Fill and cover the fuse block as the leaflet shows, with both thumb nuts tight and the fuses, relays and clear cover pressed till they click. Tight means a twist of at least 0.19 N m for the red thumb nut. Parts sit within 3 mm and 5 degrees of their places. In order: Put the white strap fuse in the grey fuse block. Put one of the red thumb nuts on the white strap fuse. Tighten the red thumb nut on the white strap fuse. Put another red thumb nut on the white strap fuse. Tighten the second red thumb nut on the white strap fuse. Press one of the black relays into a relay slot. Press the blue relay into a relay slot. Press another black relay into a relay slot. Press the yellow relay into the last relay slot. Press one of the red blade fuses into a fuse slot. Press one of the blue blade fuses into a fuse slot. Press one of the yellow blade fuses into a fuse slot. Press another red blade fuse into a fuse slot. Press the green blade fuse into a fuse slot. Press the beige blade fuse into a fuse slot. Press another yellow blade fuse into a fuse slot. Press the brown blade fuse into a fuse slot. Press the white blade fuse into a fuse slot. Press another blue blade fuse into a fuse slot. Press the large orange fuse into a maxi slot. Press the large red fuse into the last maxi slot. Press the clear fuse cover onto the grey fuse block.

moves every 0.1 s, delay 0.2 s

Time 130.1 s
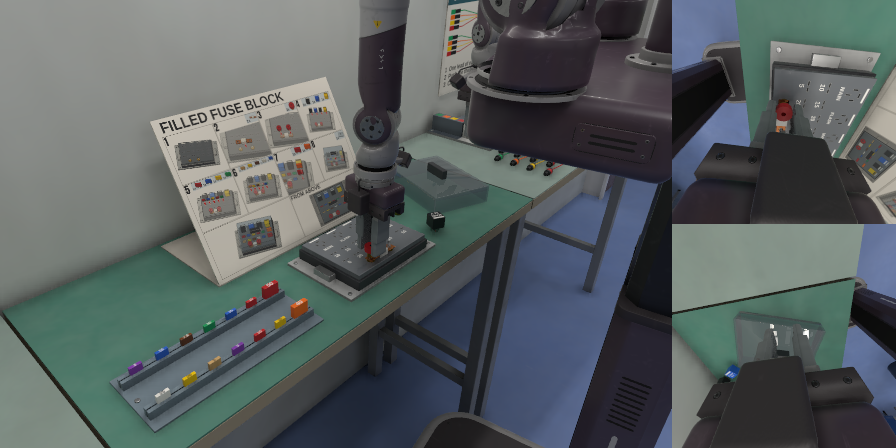C530 R582608545500600500573500431026e584482539 L516624444501600500441500581023e521498436

L501500499500552501500
L500500499500552500500e497500504
L501500499500552500500
L501500499500552500500
L501499499499552500500
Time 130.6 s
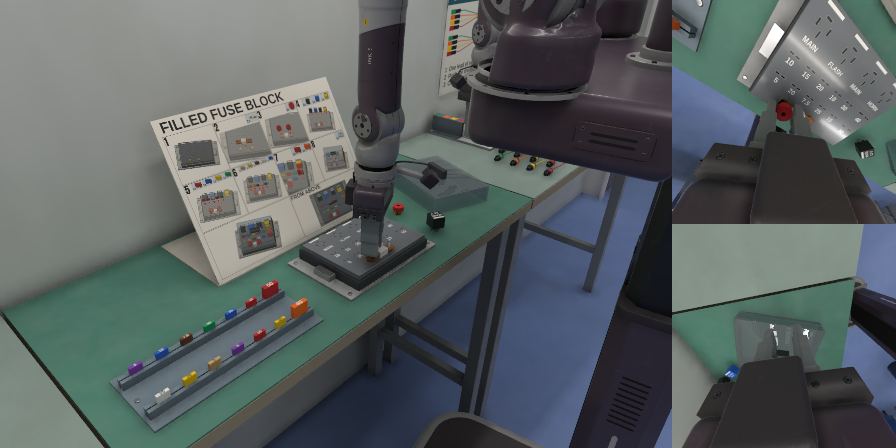C530 R582608545500600499573500431026e584481539 L516624444500600500537500593023e521497437

L501499499499552500500
L501499499500552500500
L501499499500551501500e501501499
L501499499500551501500e504501497
L501499499500551501500e503501498
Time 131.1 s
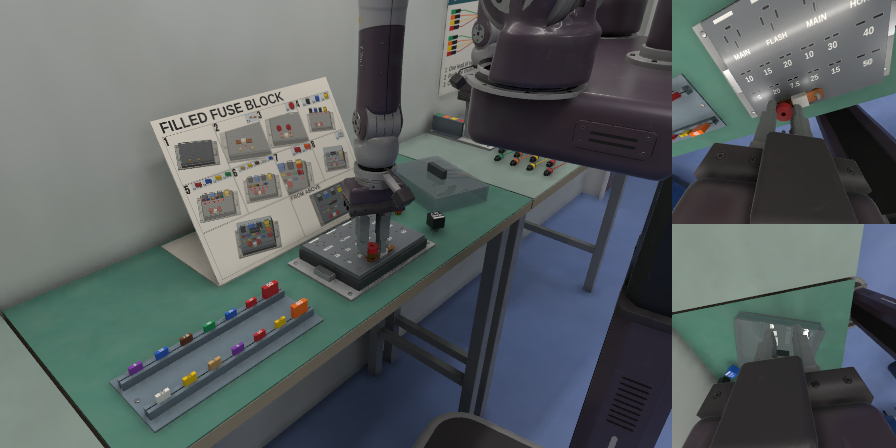C530 R582608545500600500573500431026e584481539 L515624444500600500599500517023e521498437

L501499499500551501500e503501498
L501499500500552501500e503501498
L501499500500552501500e502500499
L501499500500551501500e502500499
L501499500500552500500e501500498
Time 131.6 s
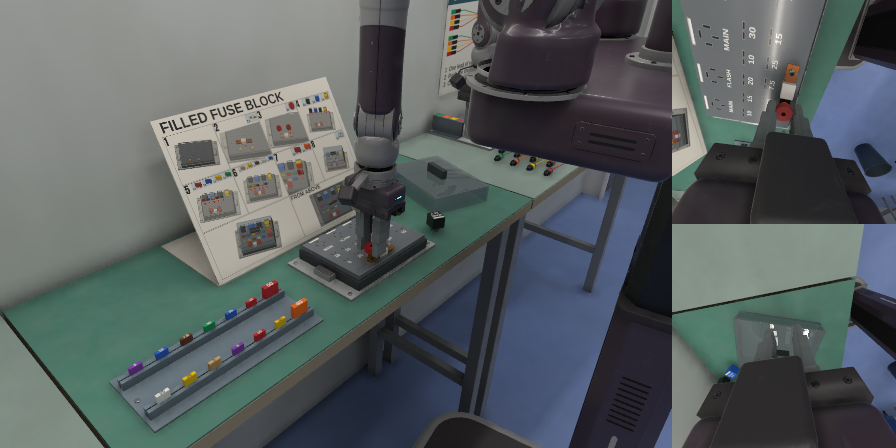C530 R582608545500600500573500431026e584481539 L515624444500600500567500426023e521498437

L501499500500552500500e500500498
L501498500500552500500e501500498
L501498499500552500500e500500499
L501498499500548500500e500500499
L501498499500529500500e474497530
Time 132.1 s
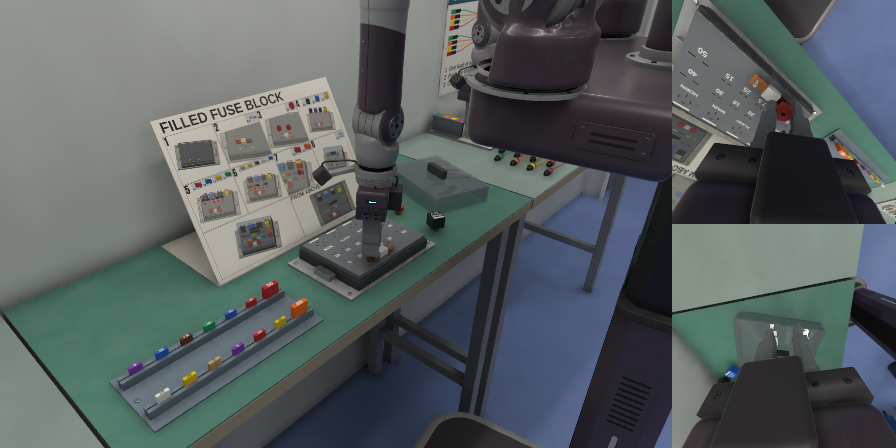C530 R582608545500600500573500431026e584482539 L515624444500600500483500401023e522498437

L501498499500510500500e474497531
Le479497525
Le481497523
hold
hold
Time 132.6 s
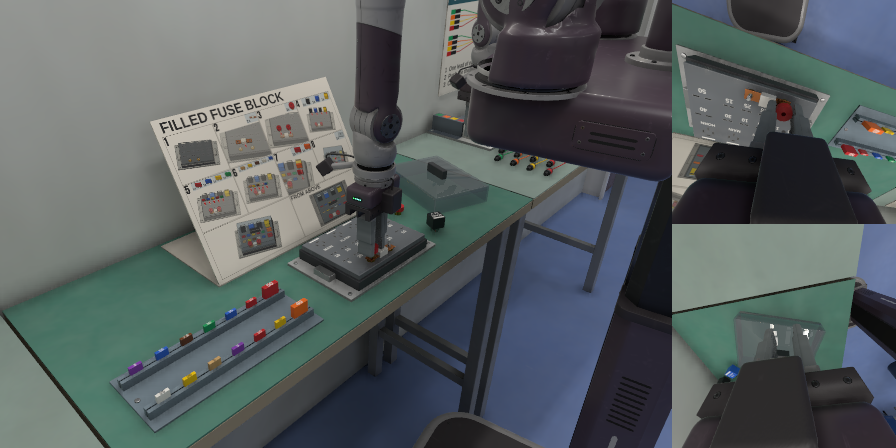C530 R582608545500600500573500431026e584481539 L515624444501600499442500418023e520497438

L501498499501500501514
hold
hold
hold
L500500499500496500500
